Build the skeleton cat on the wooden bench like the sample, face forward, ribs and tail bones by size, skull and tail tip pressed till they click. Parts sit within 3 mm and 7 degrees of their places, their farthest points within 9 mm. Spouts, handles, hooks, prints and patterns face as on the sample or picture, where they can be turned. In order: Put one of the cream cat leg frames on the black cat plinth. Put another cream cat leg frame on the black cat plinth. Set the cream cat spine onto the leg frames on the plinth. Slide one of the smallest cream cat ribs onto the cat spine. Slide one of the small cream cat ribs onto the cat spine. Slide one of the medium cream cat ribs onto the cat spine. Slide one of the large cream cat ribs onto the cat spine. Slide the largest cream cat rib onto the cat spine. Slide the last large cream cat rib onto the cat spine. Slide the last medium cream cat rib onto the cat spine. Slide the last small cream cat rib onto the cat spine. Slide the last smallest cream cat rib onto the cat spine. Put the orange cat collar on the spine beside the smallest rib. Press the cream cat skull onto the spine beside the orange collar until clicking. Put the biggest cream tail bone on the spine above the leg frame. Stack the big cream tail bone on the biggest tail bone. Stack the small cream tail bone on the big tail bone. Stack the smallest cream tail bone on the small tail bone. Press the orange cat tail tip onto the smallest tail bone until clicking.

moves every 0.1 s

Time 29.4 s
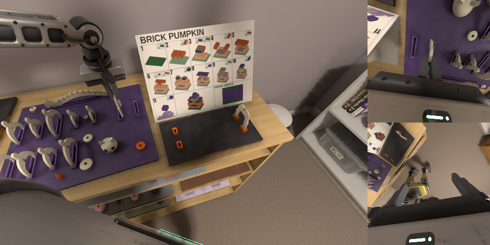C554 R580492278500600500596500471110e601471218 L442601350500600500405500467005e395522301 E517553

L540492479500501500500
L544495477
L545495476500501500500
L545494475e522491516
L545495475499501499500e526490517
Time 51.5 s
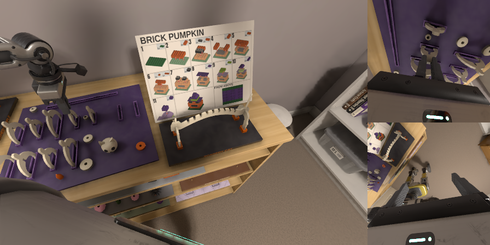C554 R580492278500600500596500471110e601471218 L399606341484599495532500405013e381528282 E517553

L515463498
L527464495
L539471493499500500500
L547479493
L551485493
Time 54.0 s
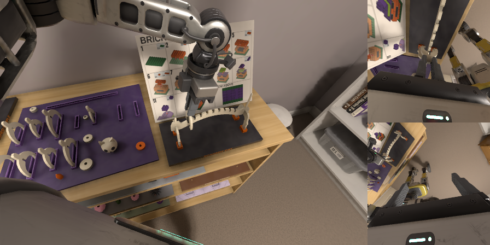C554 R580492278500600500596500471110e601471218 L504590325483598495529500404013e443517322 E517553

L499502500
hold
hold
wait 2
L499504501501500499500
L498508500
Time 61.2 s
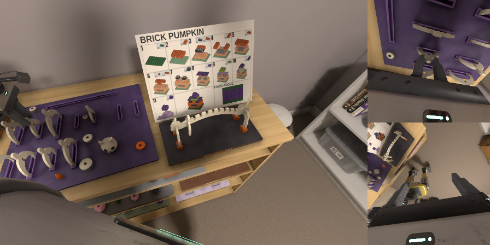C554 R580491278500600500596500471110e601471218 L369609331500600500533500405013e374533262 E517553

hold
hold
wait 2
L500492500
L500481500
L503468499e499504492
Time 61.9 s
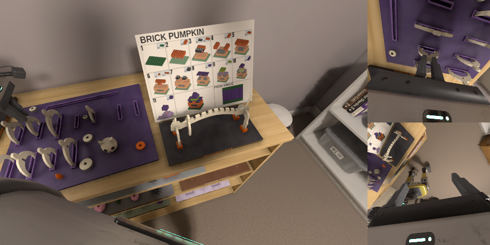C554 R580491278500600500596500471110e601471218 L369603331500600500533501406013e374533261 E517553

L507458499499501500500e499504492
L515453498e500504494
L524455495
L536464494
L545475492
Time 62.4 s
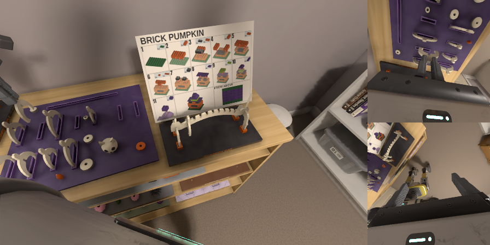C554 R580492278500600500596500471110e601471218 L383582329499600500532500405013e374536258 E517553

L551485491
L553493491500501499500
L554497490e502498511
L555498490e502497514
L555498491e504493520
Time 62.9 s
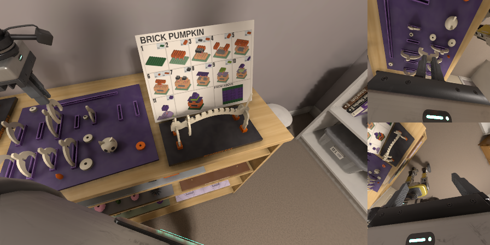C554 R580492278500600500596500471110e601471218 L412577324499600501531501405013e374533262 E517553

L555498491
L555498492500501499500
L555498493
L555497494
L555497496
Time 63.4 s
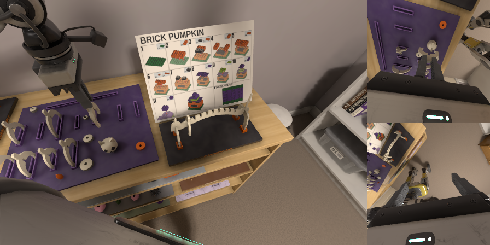C554 R580492278500600500596500471110e601471218 L442576320500600501531501405013e380526279 E517553

L555498498499501499500
L555497501e534478545
L555497503e540478543
L555497504e544482540
L554497506e548486536
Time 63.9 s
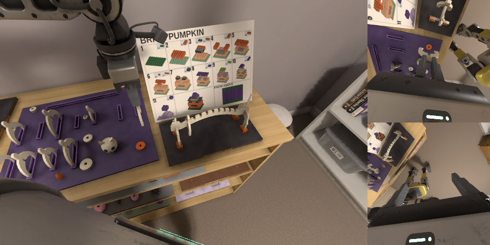C554 R580492278500600500596500471110e601471218 L472575321500600500530500405013e400515304 E517553

L554497508e549488531
L554498509
L554498509500501500500
L550502508
L545508507
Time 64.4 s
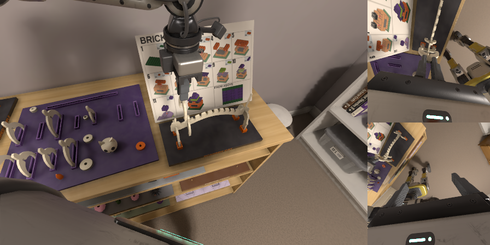C554 R580492278500600500596500471110e601471218 L501575325499600499529500404013e428511318 E517553

L530520505
L515529503
L505527502501500499500
L501520501
L499512500e500501500
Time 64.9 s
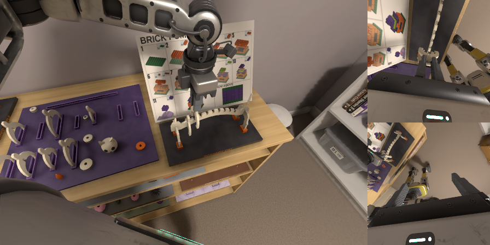C554 R580492278500600500596500471110e601471218 L508587327500600500529500404013e438517321 E517553

L499506499e501500500
L500502500e499500500
L500501500
hold
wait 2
L500504500
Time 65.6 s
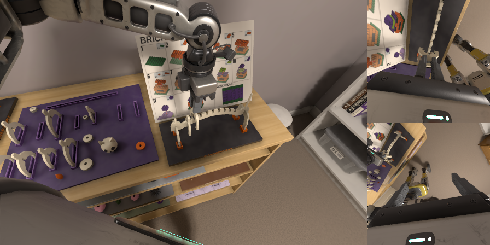C554 R580492278500600500596500471110e601471218 L508588326500600500529500404013e438517321 E517553

L499508500
L499510500
L500511500
L500512500
L500513500
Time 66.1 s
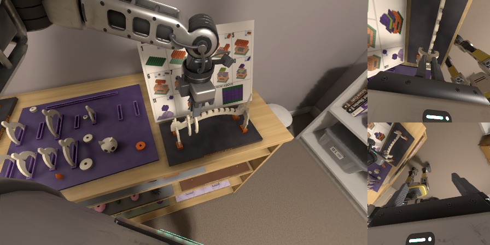C554 R580492278500600500596500471110e601471218 L508593327500600500529500404013e438519322 E517553

L500513500
L500510500
hold
L500502500
L500502500500500499500
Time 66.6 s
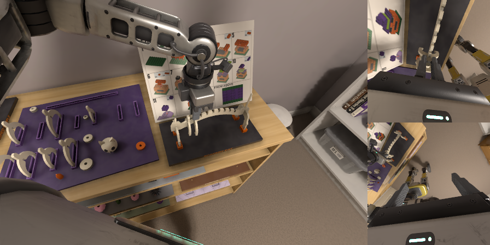C554 R580492278500600500596500471110e601471218 L508596327500600500529500404013e439521322 E517553

hold
L500502500500500500500
hold
L500500500
hold
hold
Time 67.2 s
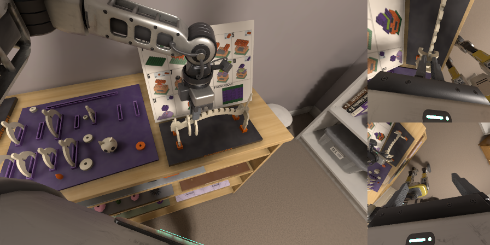C554 R580492278500600500596500471110e601471218 L508596326500600501529500404013e438521322 E517553

hold
L500500500500500500510
L500500500500500500509
hold
hold
hold
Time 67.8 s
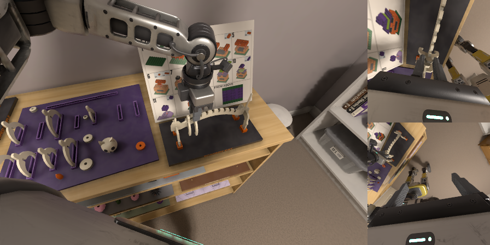C554 R580492278500600500596500471110e601471218 L508596326500600501529500404022e438521322 E517553

L500494500
L499487500
L491483500
L480483500500500500506
L466489500
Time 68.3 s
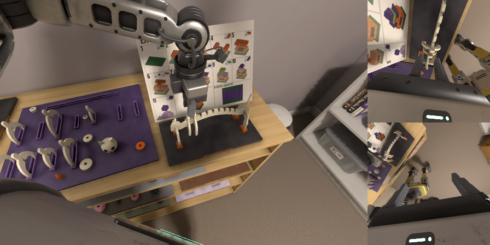C554 R580492278500600500596500471110e601471218 L501589326501600501529501404028e433518321 E517553

L454497500
L448501500
L447501500
L446500500e453503474
L446500500500499501500e455502470
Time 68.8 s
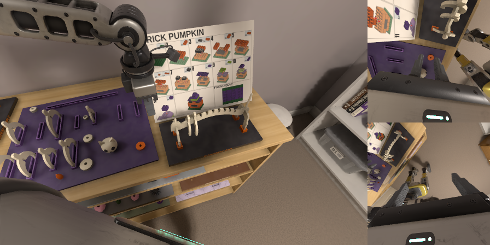C554 R580492278500600500596500471110e601471218 L473589326501600501529500404028e407519310 E517553

L446501500
L446501500
L446501501
L446501500
L447501500500499500500
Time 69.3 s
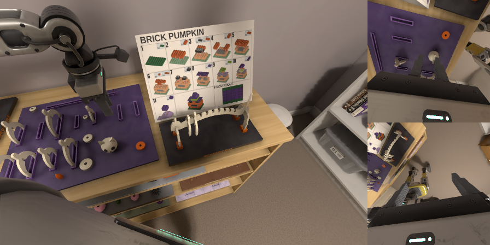C554 R580492278500600500596500471110e601471218 L443589326501600501530500405028e385524288 E517553

L447500500
L446500500
L446501500
L446501500499499501500
L446500501e493510470
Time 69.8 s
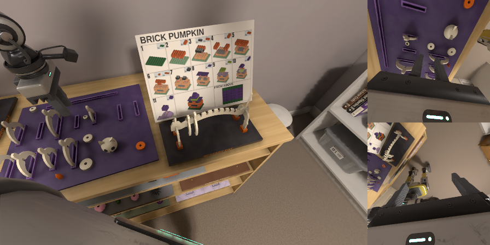C554 R580492278500600500596500471110e601471218 L413589326501600500531500405028e375531266 E517553

L447501501e495513473
L447501500e497510478
L446501500500500501500e498506482
L446500500e499505487
L447500500
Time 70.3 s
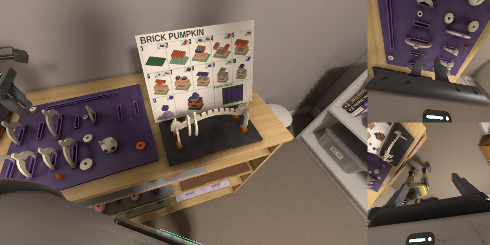C554 R580492278500600500596500471110e601471218 L383590326501600500532500405028e373536255 E517553

L447500500
L447502500500499501500
L448504501
L458513501
L471522501e501501507
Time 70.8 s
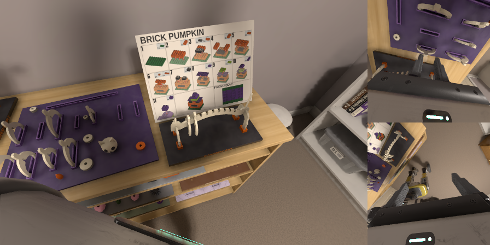C554 R580492278500600500596500471110e601471218 L357594326501600500532500405028e373535256 E517553

L484523501
L495519501
L500512500
L501506500
hold
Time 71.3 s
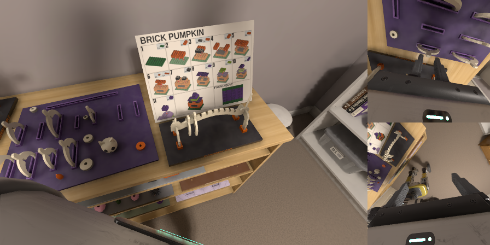C554 R580492278500600500596500471110e601471218 L354601326500600500532500405028e374535257 E517553

L500501500
L500501500
hold
hold
L500506501
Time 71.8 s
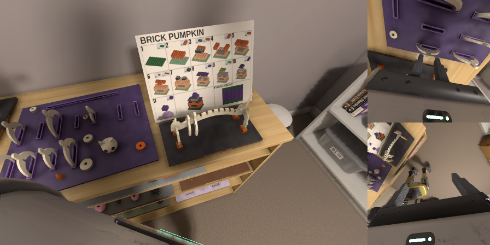C554 R580492278500600500596500471110e601471218 L354602326500600500532500405028e374535257 E517553

L500512501
L500515500
L500514500
L500508500
hold
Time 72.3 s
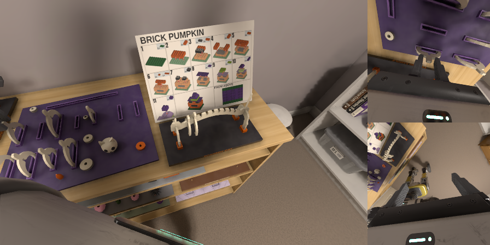C554 R580492278500600500596500471110e601471218 L354608326500600500532500405028e374535259 E517553

hold
L500500500500500500472
hold
hold
hold
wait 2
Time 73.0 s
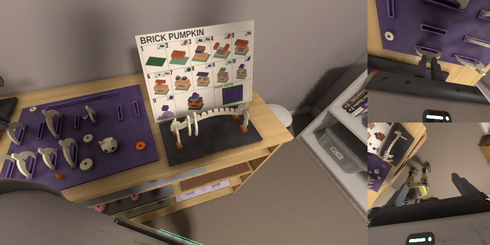C554 R580492278500600500596500471110e601471218 L354608326500600500532500405013e374535259 E517553

L500492500
L500482500
L502470500
L504460499e499503494
L508453499e500505493
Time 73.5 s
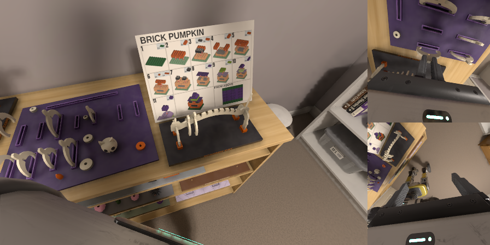C554 R580492278500600500596500471110e601471218 L356593326500600500532500405013e374535256 E517553

L514451499
L523455497
L531461496
L540472495
L548483495
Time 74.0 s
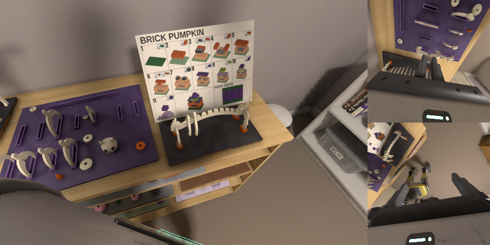C554 R580492278500600500596500471110e601471218 L372572324499600500532501405013e373535254 E517553

L552491495
L553496495500501499500
L553499494
L554499494
L554498494
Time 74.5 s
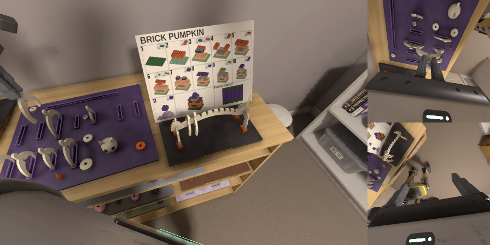C554 R580492278500600500596500471110e601471218 L401570321499600501532501405013e373534256 E517553

L554498494499501499500
L554499495
L553499495
L553498496
L553498497
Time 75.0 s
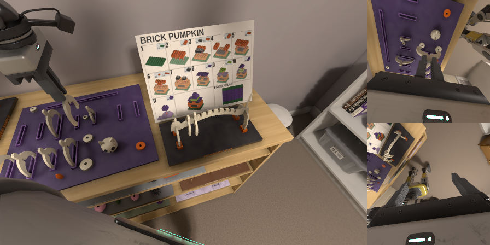C554 R580492278500600500596500471110e601471218 L430568318499600500531500405013e376528270 E517553

L553498499
L553497500500501499500e522482542
L553497502e526481543
L552497504e532482543
L553498504
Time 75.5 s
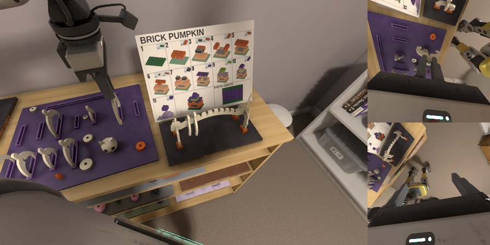C554 R580492278500600500596500471110e601471218 L459567319499600500530500405013e389519294 E517553

L552498506
L552498507
L552498508
L552497509
L551498509e549491522
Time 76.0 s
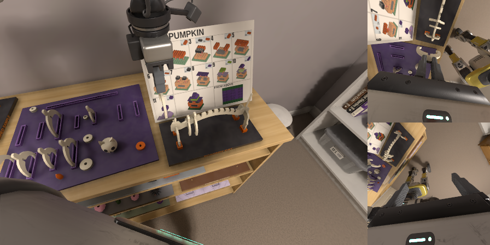C554 R580492278500600500596500471110e601471218 L488566323500600500530500405013e414513313 E517553

L551500509500501499500e550493518
L550504509e548497514
L543515508
L534526507
L520534505
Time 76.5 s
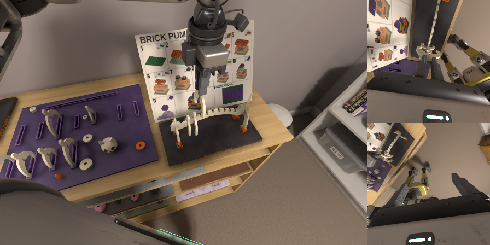C554 R580492278500600500596500471110e601471218 L512574328500600499529499404013e439514321 E517553

L508537503
L501530501
L499520500
L499511500
L499505500
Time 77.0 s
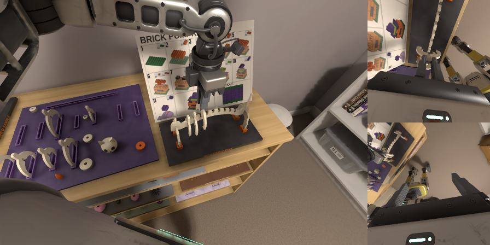C554 R580492278500600500596500471110e601471218 L513586328501600500529500404013e441521322 E517553

L499502500
L500501500
hold
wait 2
L500504500
L499508500501501500500
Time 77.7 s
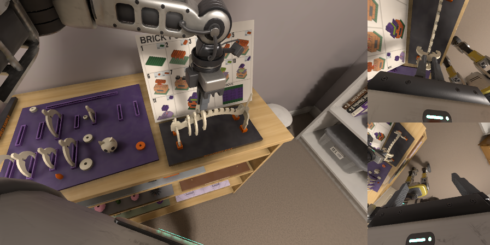C554 R580492278500600500596500471110e601471218 L513587328501600500529500404013e441521322 E517553

L499510500
L500510500
L501512499
L500513500
L500513500
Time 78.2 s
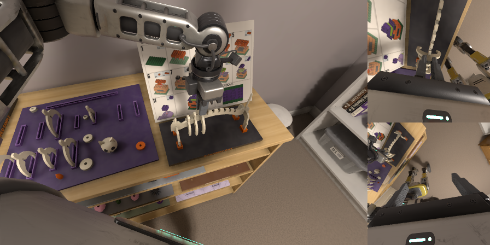C554 R580492278500600500596500471110e601471218 L512593328500600501528501404013e442524322 E517553

L500511500
L500506500
L500502500
hold
hold
hold
L500500500
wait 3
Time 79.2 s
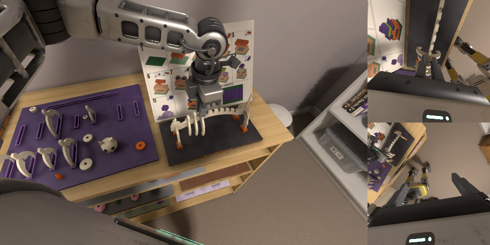C554 R580492278500600500596500471110e601471218 L512594328500600501528501404013e442525322 E517553

L500500500500500500510
L500500500500500500509
hold
hold
L500498500
L500491500
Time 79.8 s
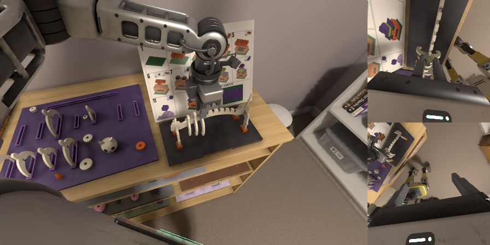C554 R580492278500600500596500471110e601471218 L512594328500600501528501404022e442525322 E517553

L496485499
L487483497
L476486495500500500506
L463494492
L453500489
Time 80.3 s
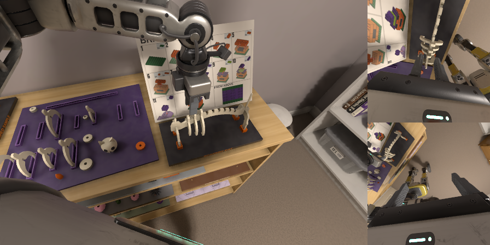C554 R580492278500600500596500471110e601471218 L502587325501600501528501404028e431521321 E517553

L449502488500499500500
L449502488
L449502488
L448502488499500501500
L448502487e455501465
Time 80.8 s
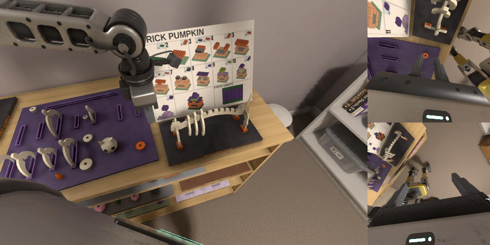C554 R580492278500600500596500471110e601471218 L474588319501600501529500404028e403523308 E517553

L449502488500499501500
L449502488
L448502488
L448502488
L449502488
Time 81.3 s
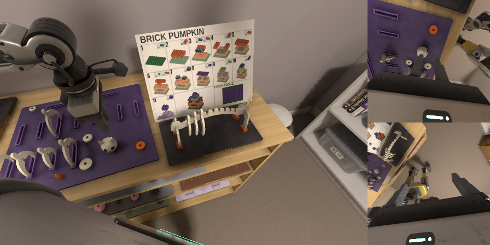C554 R580491278500600500596500471110e601471218 L445589312501600501530501405028e380528280 E517553

L448502488499499501500
L448502488
L448503488
L449502488500499500500e497510444
L449502488e501510448
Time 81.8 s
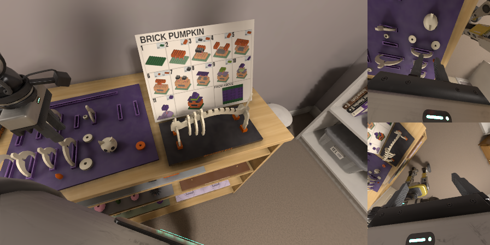C554 R580492278500600500596500471110e601471218 L417590305501600500531500405028e373534247 E517553

L449502489e504508455
L448502488500500501500e506504461
L448502488e507502468
L448502488e507501474
L449502488e506500481
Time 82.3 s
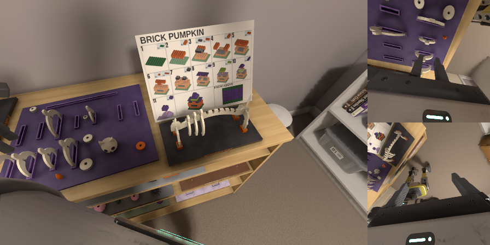C554 R580492278500600500596500471110e601471218 L388592298501600500532500405028e376537227 E517553

L450502488500499501500e505500485
L455504490e503500492
L465509492e502501495
L476513494e501501498
L489515498e500501501
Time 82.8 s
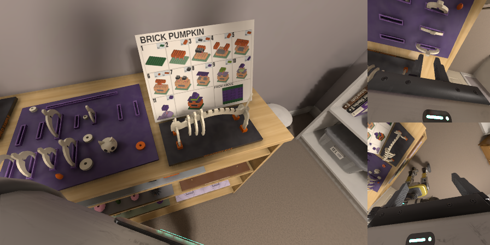C554 R580491278500600500596500471110e601471218 L366595293500600500533500405028e378537222 E517553

L498514500e500502501
L500509501e500503501
L500504500
L500502500
hold
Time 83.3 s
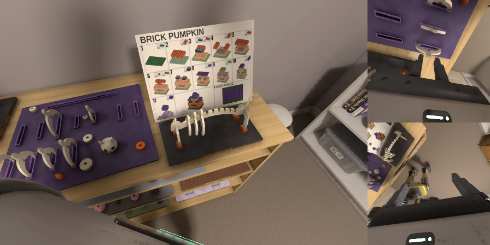C554 R580492278500600500596500471110e601471218 L366600293500600500533500405028e378538222 E517553

hold
L501506501
L501512501
L500515500
L499514500
